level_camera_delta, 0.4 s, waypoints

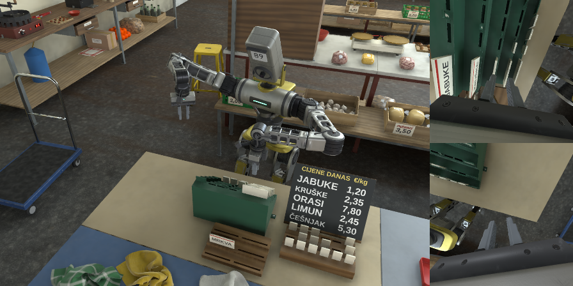R -151 861 1394, -1 100 0, -99 -1 -15, 24. L 179 1001 1162, -1 100 0, 36 0 93, 24. Base. Camera 1235, 0 59 81, 100 0 0

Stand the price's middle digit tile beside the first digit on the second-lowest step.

R500500500 L585501418499499500500 B500500500
